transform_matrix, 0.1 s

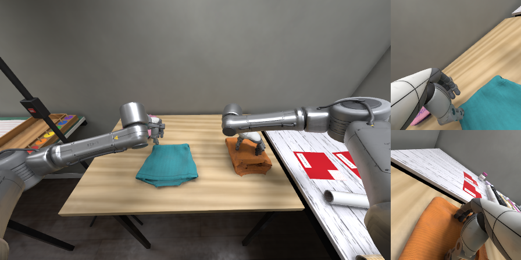R 614 -278 24, 0 -1 -100, -22 -98 0, 79, tips 11 2 134, 25 98 136, 7 97 135, -11 94 131. L 628 158 93, 0 0 -100, -100 9 0, 30, tips 15 -27 134, 24 -74 135, 6 -73 135, -11 -74 131. Base. Camera 141 -2 557, 76 -2 -65, -3 -100 0
right matrix: 0.976 -0.217 0.003 0.614 -0.217 -0.976 -0.006 -0.278 0.004 0.005 -1.000 0.024; gripper: 0.079; thumb: 0.011 0.002 0.134; index: 0.025 0.098 0.136; middle: 0.007 0.097 0.135; ring: -0.011 0.094 0.131
left matrix: -0.094 -0.996 0.002 0.628 -0.996 0.094 -0.003 0.158 0.003 -0.002 -1.000 0.093; gripper: 0.030; thumb: 0.015 -0.027 0.134; index: 0.024 -0.074 0.135; middle: 0.006 -0.073 0.135; ring: -0.011 -0.074 0.131
base: 0.000 0.000 0.000

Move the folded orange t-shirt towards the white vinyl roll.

right matrix: 0.983 -0.182 0.002 0.614 -0.182 -0.983 -0.006 -0.277 0.003 0.005 -1.000 0.034; gripper: 0.081; thumb: 0.011 0.001 0.134; middle: 0.006 0.097 0.135; ring: -0.011 0.095 0.131
left matrix: -0.094 -0.996 0.001 0.625 -0.996 0.094 -0.003 0.159 0.003 -0.002 -1.000 0.093
